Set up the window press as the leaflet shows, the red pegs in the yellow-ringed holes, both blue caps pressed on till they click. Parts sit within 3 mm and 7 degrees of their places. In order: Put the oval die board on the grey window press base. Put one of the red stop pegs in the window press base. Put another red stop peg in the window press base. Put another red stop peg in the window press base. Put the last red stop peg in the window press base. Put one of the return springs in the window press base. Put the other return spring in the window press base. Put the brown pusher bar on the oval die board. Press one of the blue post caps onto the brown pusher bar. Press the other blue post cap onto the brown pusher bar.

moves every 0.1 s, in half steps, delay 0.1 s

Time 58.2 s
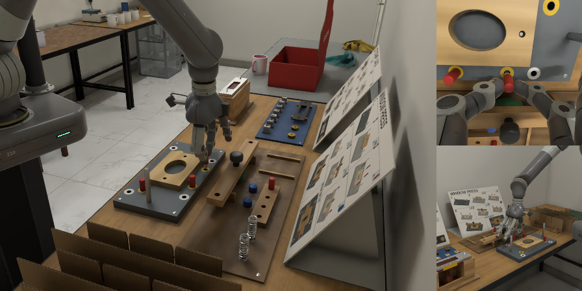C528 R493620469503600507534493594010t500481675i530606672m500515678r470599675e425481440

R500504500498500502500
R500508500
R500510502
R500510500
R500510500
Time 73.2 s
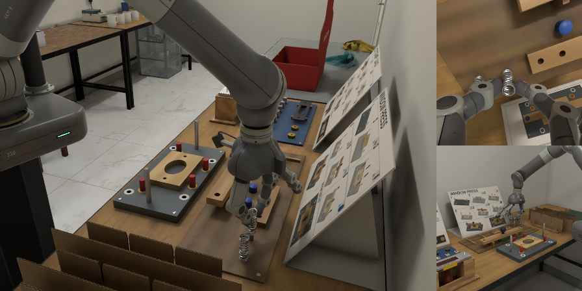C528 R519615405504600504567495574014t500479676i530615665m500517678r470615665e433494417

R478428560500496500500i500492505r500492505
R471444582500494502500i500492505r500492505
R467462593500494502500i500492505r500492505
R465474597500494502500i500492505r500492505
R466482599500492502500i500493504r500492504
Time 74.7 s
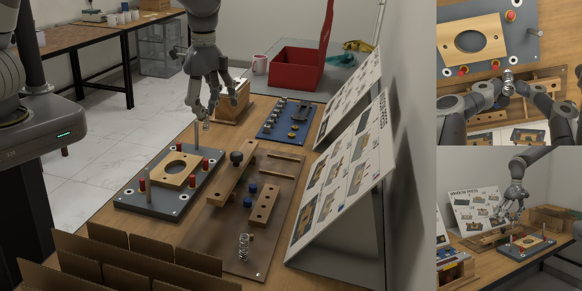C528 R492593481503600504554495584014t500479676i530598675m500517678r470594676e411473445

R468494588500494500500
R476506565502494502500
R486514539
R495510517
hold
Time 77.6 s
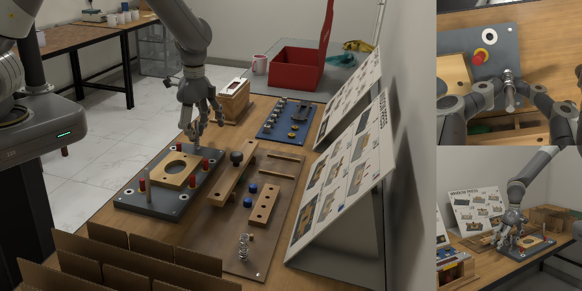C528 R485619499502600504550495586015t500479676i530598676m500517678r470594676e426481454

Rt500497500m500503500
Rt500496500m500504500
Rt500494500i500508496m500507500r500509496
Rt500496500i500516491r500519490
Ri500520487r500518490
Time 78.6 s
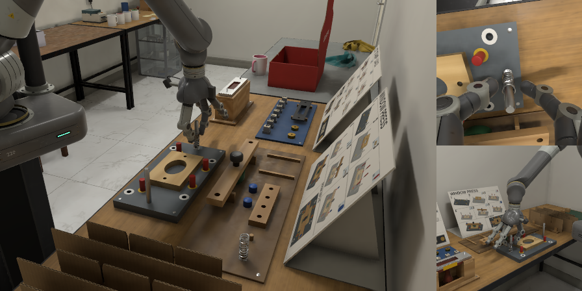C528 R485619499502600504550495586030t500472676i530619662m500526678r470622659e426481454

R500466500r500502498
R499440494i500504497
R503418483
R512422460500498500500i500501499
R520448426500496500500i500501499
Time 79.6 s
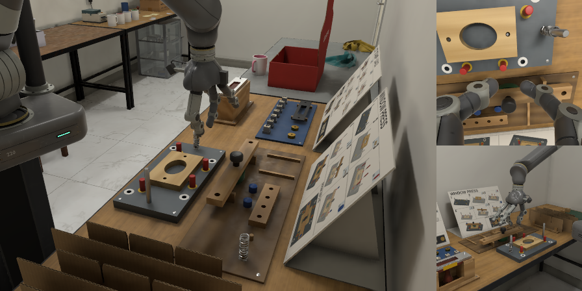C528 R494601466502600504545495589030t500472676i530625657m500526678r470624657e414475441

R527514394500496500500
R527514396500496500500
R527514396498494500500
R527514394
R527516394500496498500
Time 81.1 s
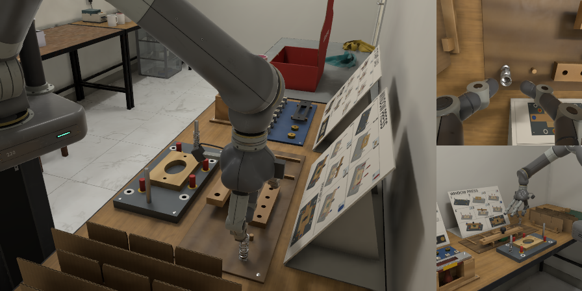C528 R514616390501600506534494594030t500472676i530625657m500526678r470624657e431496407

hold
hold
hold
R500512502
R500524502m500499500
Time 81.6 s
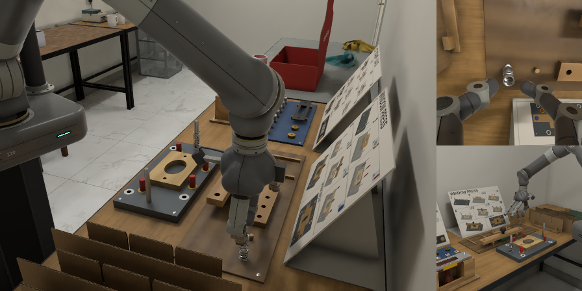C528 R514617390502600505534495594030t500472676i530625657m500526678r470624657e431497407

R502528500500498498500t500503499i500498502m500495498r500498502
R500526500t500503500i500500501m500496500r500501500
R498518500500500500500t500505500m500496500
R500510500m500497501
Rt500505500m500496500
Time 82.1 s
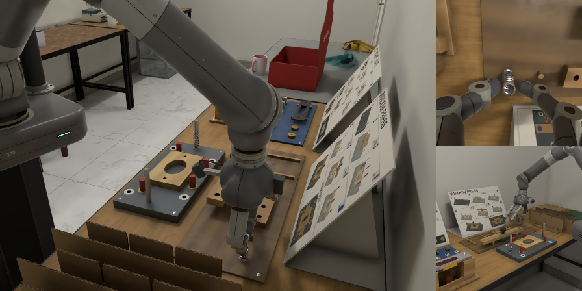C528 R514623390502600505534495594022t500476676i530624658m500521678r470625657e433499406

Rt500505500m500496500
Rt500502500i500501499m500496499r500500499
Rt500504498i500498501m500492497r500497502
R500498500t500506497i500494505m500488495r500493506
R498482500t500507497i500491507r500493506
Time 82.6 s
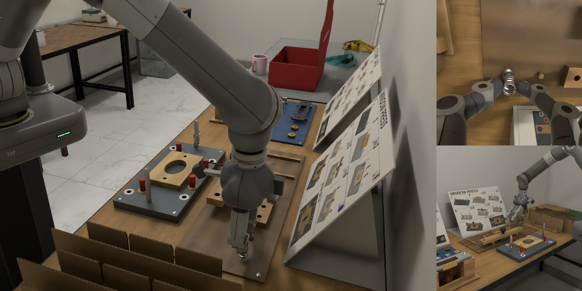C528 R515623390502600505534495594016t500479676i530620661m500518678r470619662e433499406

R495462505i500493505r500494505
R469452523t500507498i500495503r500494504
R444452544i500499501
R428452555i500501499r500498501
R423456559
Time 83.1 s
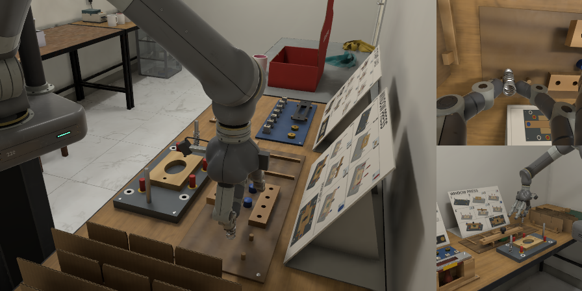C528 R506612396503600505534495594015t500479675i530606672m500518677r470606672e426491410

R423460559
R421460560
R421460562
R421462560
R421462560
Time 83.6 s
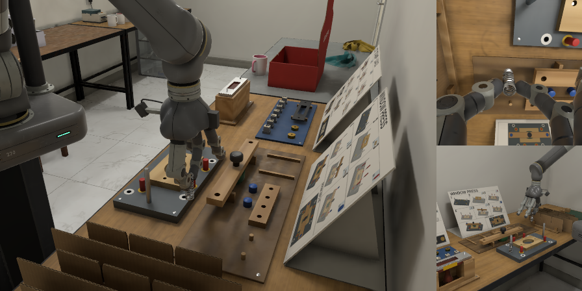C528 R484601413503600504534495594015t500480675i530603674m500518677r470604673e406475424

R421462562
R423466559
R430474554i500505497r500504497
R448490541
R468502526
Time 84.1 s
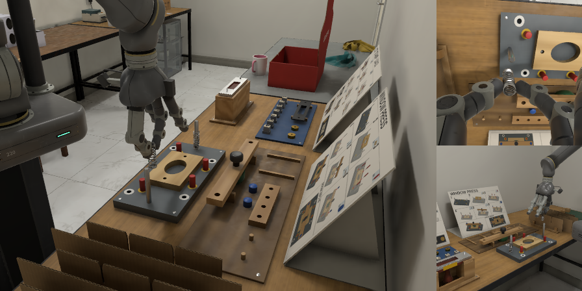C528 R462592429503600504534495594015t500480675i530605672m500518677r470602674e382466446

R486506512
hold
R500500500
hold
hold
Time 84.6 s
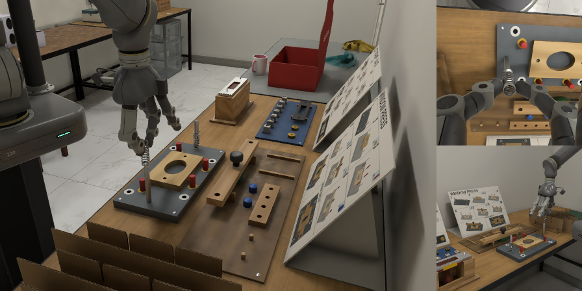C528 R460593431502600505534495594015t500480675i530607671m500518677r470601674e381466447

R500502500500500502500
R500506498
R502510498
R500516500
R498532502
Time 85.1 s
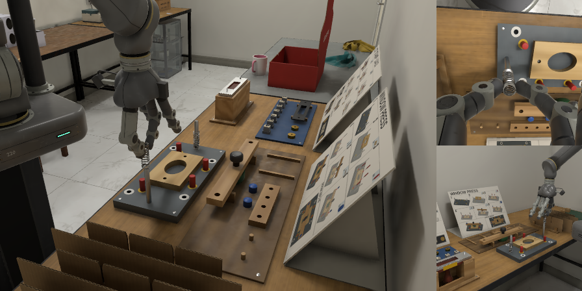C528 R460596430501600505534495594015t500480675i530607671m500518677r470601674e383466445

R500548500
R500564498
R500572500
R500566502
R498556500
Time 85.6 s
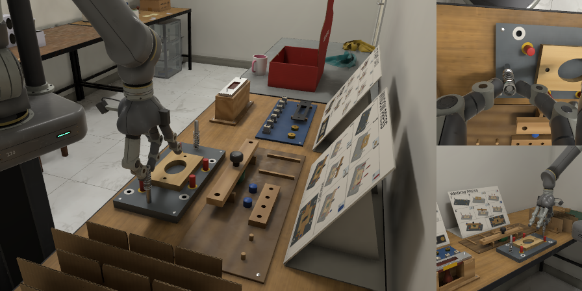C528 R460611431501600505534495594015t500480675i530607671m500518677r470601674e393468437

R500538500
R500522500
R498510500
hold
hold
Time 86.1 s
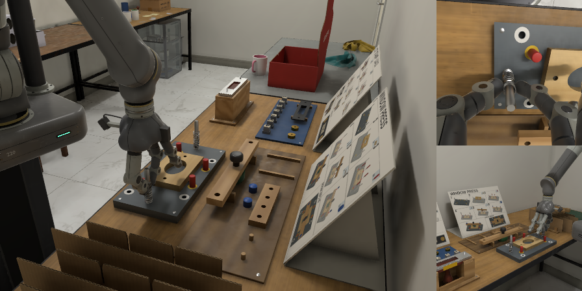C528 R460619431501600505534495594015t500480675i530607671m500518677r470601674e400471432

R500500500t500505498m500492498r500505497
Rt500502499m500497499r500502499
Rt500499500m500501500r500501500
R500494500t500498500m500502500r500499500
R500476500t500497500m500503500
R500456500t500495500m500504500
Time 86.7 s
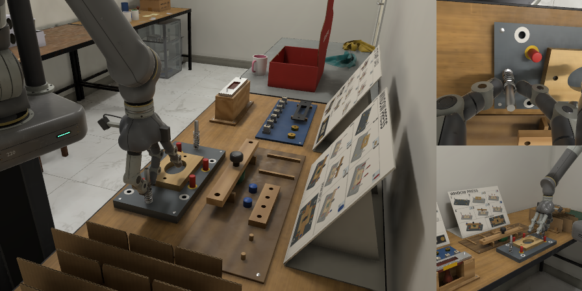C528 R460618431501600505534495594018t500478676i530607671m500520678r470602674e400471432

R507432503t500495500i500508494m500505500r500512493
R520418511i500507495r500516489
R547434529t500489500i500513490m500511500r500513491
R574462544m500510500
R590488552502500500500i500506495r500513490
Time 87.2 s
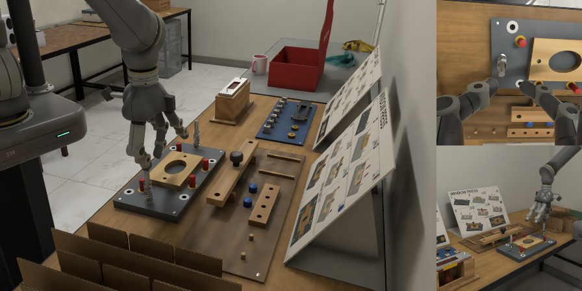C528 R465601434502600505534495594032t500471676i530613667m500526678r470612667e390467440

R592504556i500505495r500511491
R590510556i500505496
R590514556i500505496r500504496
R590516554502500498500i500503497r500502498
R590516552i500504496r500502498
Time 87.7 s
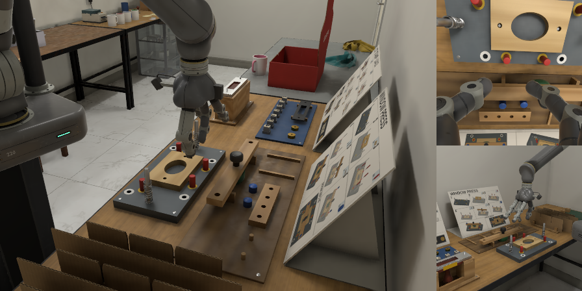C528 R493602451501600505534495594047t500464676i530621660m500534678r470623659e415476433

R585520551r500504496
R577522548
R554526534
R531526517
R513516506r500503497
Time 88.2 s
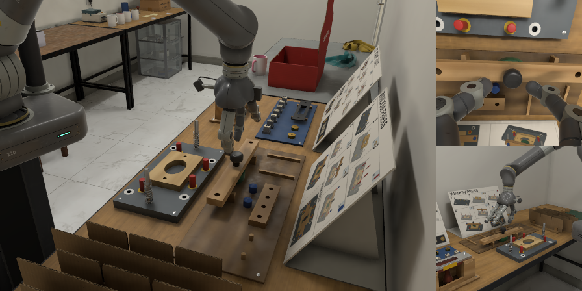C528 R511607462501600506534494594047t500464676i530624657m500534678r470622659e430486434

R502504502502500498500
Rr500503497
hold
R500502500
R500514500
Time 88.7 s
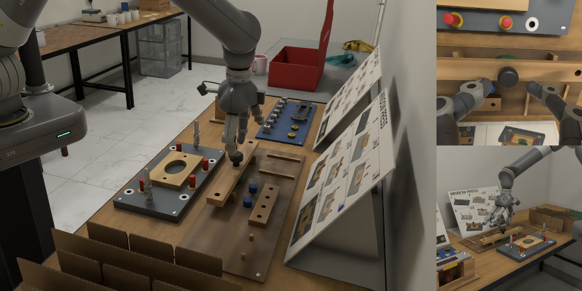C528 R513610463502600506534493594047t500464676i530624657m500534678r470621660e432487434

R500528500r500503497
R500534500
R500530500t500504500m500496500r500504496
R500520500t500512500m500488500
R500510500500500498500
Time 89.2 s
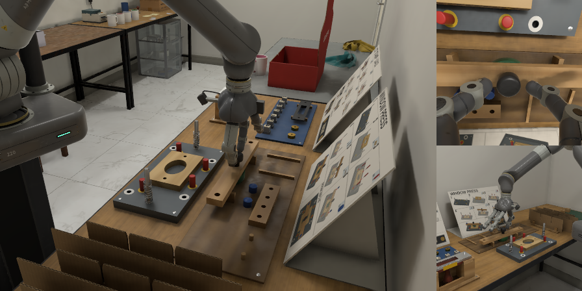C528 R513617463502600506534493594044t500465676i530624657m500532678r470620661e436490434

R500504500t500503499m500496499r500504496
R498502500t500509497i500495504m500486495r500502499
Rt500517494i500493506m500474489r500498501
R500502500t500522492i500492506m500468486r500494504
Ri500492506r500492506
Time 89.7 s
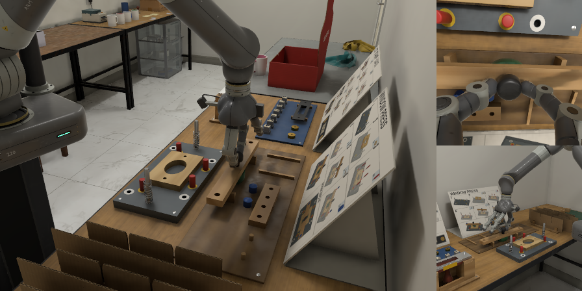C528 R513618463503600506534493594029t500472675i530621660m500525677r470620661e436490434

Rt500522492i500492506m500468486r500492506
R498498500i500492505r500492505
R492486501i500492505r500492505
R484470501t500521492i500492505r500492505
R460454501i500492505r500492505
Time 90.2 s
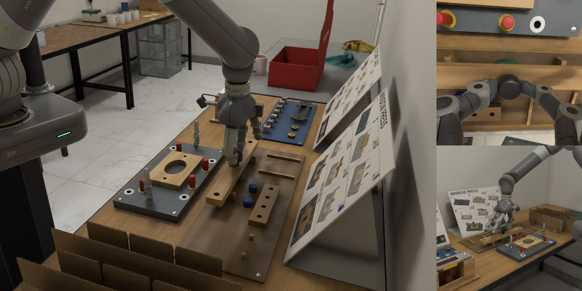C528 R512617463503600506534493594028t500473675i530608669m500524677r470608670e435489434

R437444500i500492504r500492504
R423440503i500491504
R417442504
R414446504i500496502r500496501
R414448504
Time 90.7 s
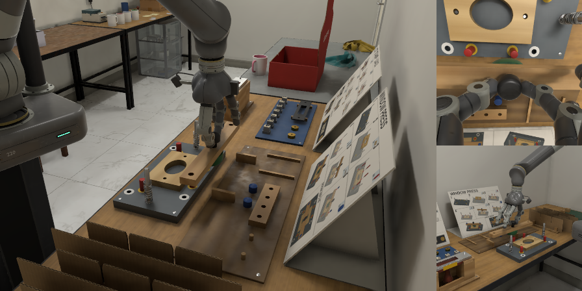C528 R495603464504600506534493594028t500473675i530596675m500524677r470598675e416476436

R415456504
R421468503
R443492501
R468510501
R488512500
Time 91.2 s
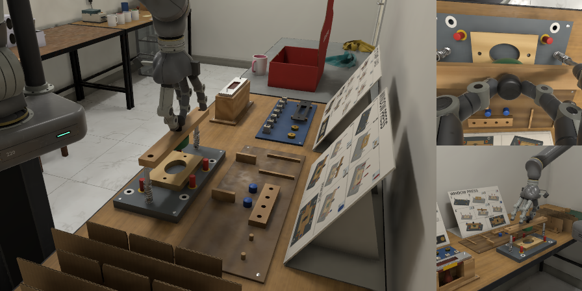C528 R474594464504600506534493594028t500473675i530595676m500524677r470594676e393468444

hold
R500498500500500502500
hold
hold
R498500500500500498500
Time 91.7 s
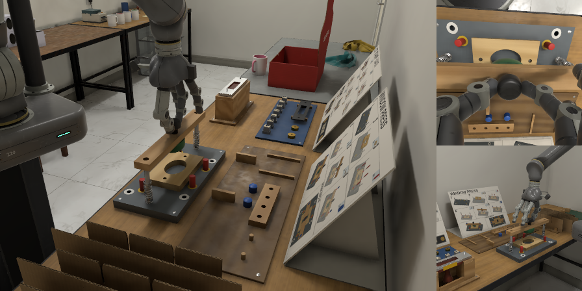C528 R473595465502600506534493594028t500473675i530595676m500524677r470594676e393468444

R498504500
R498510500500500498500
R500516498
R500522498
R500526500
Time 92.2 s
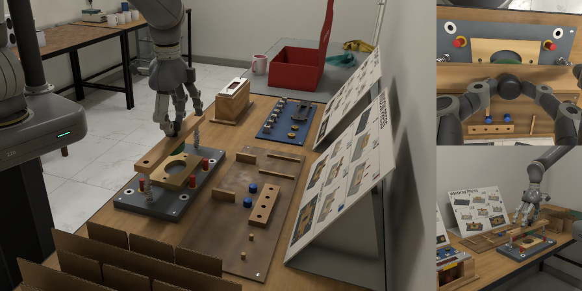C528 R473599464504600506534493594028t500473675i530595676m500524677r470594676e395468443

R500528500
R498524500
R498518500
R500510500
hold
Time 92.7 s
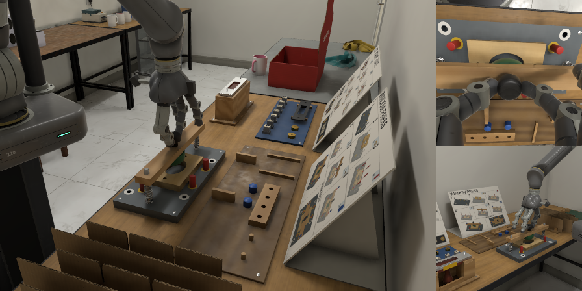C528 R472606464503600506534493594028t500473675i530595676m500524677r470594676e400470441

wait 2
Rt500516495m500475491
Rt500506499m500491498
Rt500499500m500501500
Rt500498500m500502500
Rt500497499m500503499
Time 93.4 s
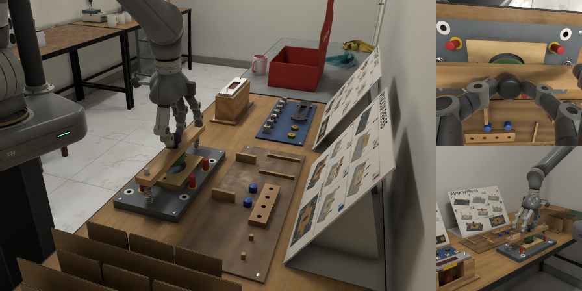C528 R473606464504600506534493594030t500472676i530595676m500526678r470594676e400470441

R500496500t500496500m500503500
R500478500t500493500i500514493m500507500r500513493
R507464495500498500500i500517491r500522488
R535482476498494500500i500520488
R566514457498492502500t500504501i500519486m500496501r500520486
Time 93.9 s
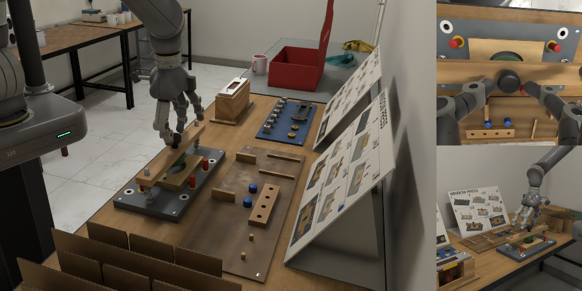C528 R473601464504600506533493594043t500466675i530605671m500532677r470605670e397469442

R585534447500490502500t500504501m500496501r500512491
R584538446498488500500m500496500
R582538446498488498500t500501500
R583542448498490498500t500506498i500499501m500490497r500498501
R582544446498490500500t500503500i500501499m500497500r500499500
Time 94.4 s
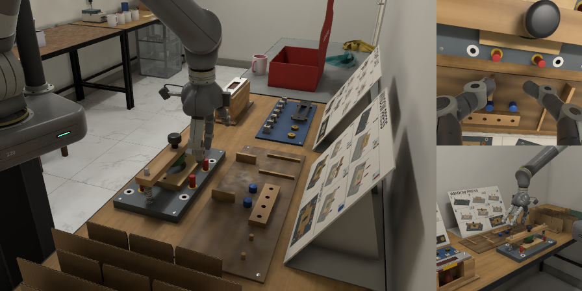C528 R494609451502600505524494597038t500468676i530624657m500529678r470625657e417478431

R581542448498490500500t500506498i500499501m500493498r500499501
R577544449498490498500t500499500i500501499m500502501r500502498
R569544454500490498500t500499500m500502501
R547540468500494498500i500501499
R527532481r500504496
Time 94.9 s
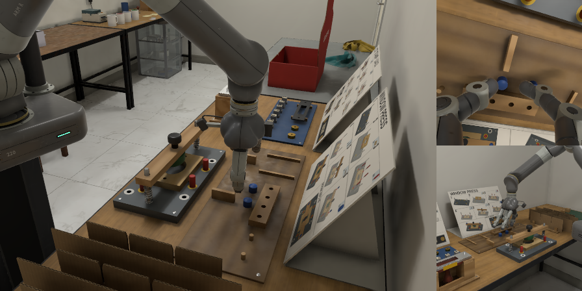C528 R516621437500600505514495599030t500472675i530624657m500525677r470622659e436494421

R511518494t500500501r500505496
hold
Rr500504496
Rr500501499
hold
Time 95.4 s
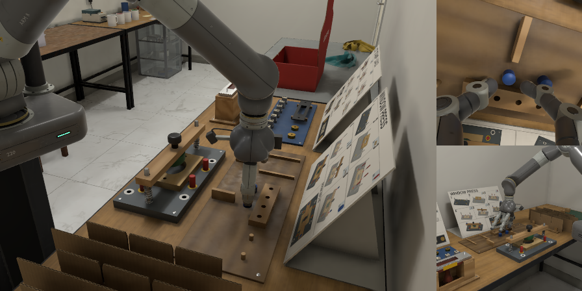C528 R520626434501600505513495599031t500471676i530624657m500526678r470624657e440498420

R498510502500498500500
R498520502t500501500
R498524500t500504499i500499501m500495499r500498501
R498522500t500504500i500501500m500497500r500500499
R500516500t500505500m500491500r500501499
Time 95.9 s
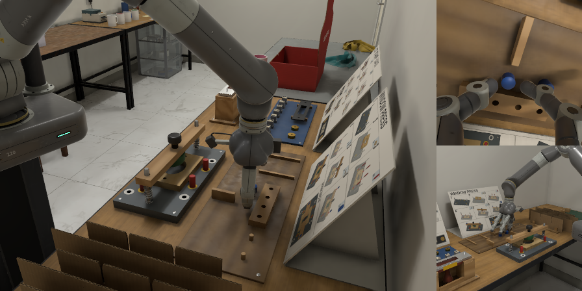C528 R519630435501600504513495599028t500473676i530624657m500524678r470623658e442500420

R500508500t500505500m500496500
Rt500505500m500496500
Rt500501500i500499501m500499500
Rt500507498i500497503m500488496r500496503
Rt500513495i500493506m500477491r500493506
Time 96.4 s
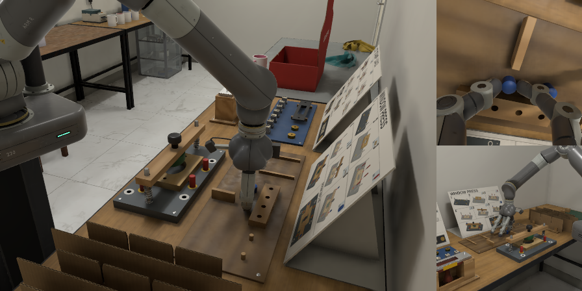C528 R519631435501600504513496599019t500477676i530625656m500520678r470625656e442501420

R500498500t500518492i500492507m500472487r500493506
R497482505i500492506r500492506
R492464515500502500500t500519492i500492506m500473487r500492506
R477452542500504500500i500492506m500472487r500492506
R463450569500506500500t500518493i500492505r500492505
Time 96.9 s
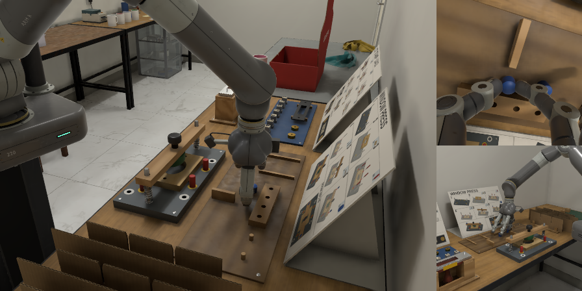C528 R519627436501600504513496599015t500479675i530614665m500518677r470615665e440498421

R457452584500508500500i500492505r500492505
R454456589500510502500r500492505
R452462589500510502500i500494504r500492505
R450464591500508500500i500494503r500491504
R451462593500508502500
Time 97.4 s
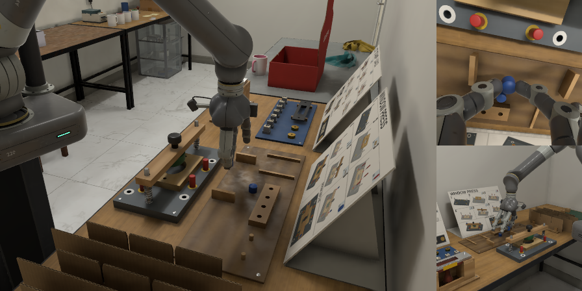C528 R507615458502600504521496598015t500479675i530605672m500517677r470603673e430486432

R453462593500508502500
R452466591500508502500i500497501r500498501
R450466591500508502500
R452468589500508500500i500496502
R457474582502508500500
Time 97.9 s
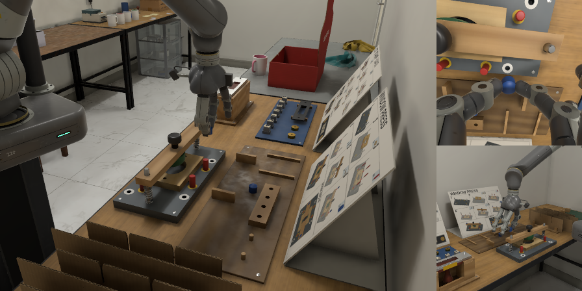C528 R493605484502600504529496596015t500479675i530598675m500517677r470595676e420478444

R468490562502506502500
R480504538500504502500
R491506518
hold
hold
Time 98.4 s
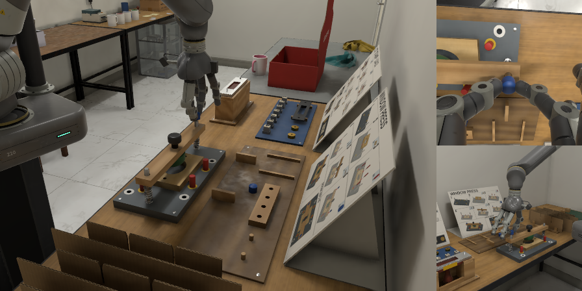C528 R485602499502600503534496594015t500479675i530595677m500517677r470595676e417476450

hold
hold
R500504500502500500500
R502508498502500502500
R502510498
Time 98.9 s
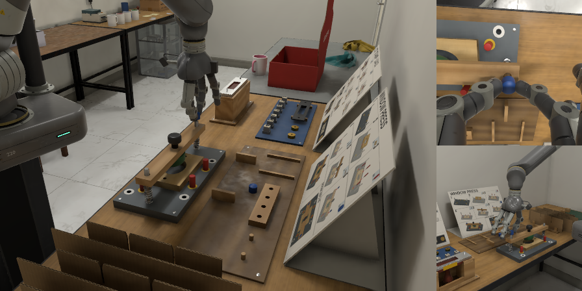C528 R485603499502600504534495594015t500479675i530595677m500517677r470595676e418476450

R502510500
R500510500
R498510500
R500510500
R500510500
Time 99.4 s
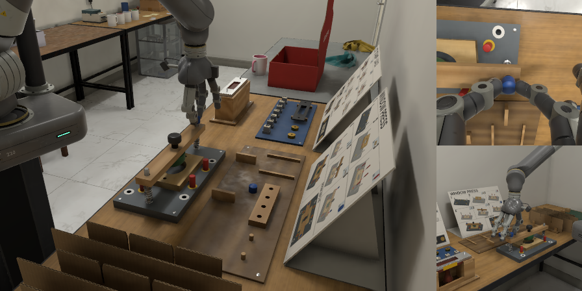C528 R485606499501600505534495594015t500479675i530595677m500517677r470595676e420478449

R500510500
R500510500
R500512500
R500514500
R500514500
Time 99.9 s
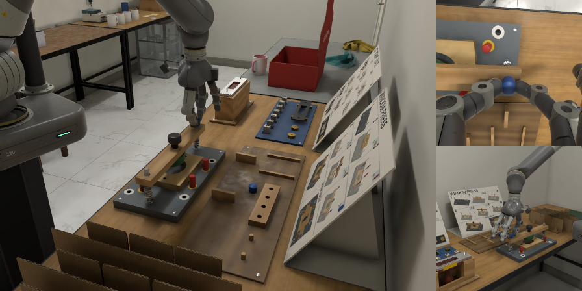C528 R485607499501600505534495594015t500479675i530595677m500517677r470595676e421478450

R500514500500500500500
hold
hold
R500504500t500513495m500480492
R500498500t500504499m500494498
R500498500t500499500m500501500
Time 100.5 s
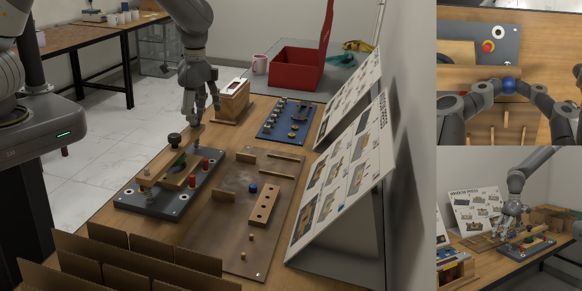C528 R485607499501600505534495594016t500479675i530595677m500518677r470595676e421478450

Rt500498500m500502500
Rt500497500m500502500
R500496500t500496500i500502499m500504500r500502499
R502480498t500494500i500515491m500506500r500515492
R505464493500498500500t500496500i500519489r500517491
R523466470500492500500t500498500i500519488r500516490
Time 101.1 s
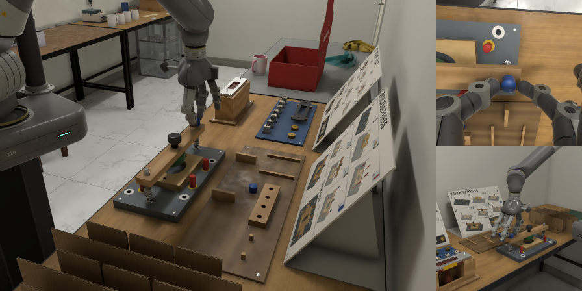C528 R485604499501600505534495594028t500472676i530602672m500524678r470603672e418477449

R543482444500486500500i500516489r500515489
R555506428500482500500i500511491r500513490
R561524425500478500500i500507494r500509493
R559536425500478500500r500505496
R559540425498480500500i500503497
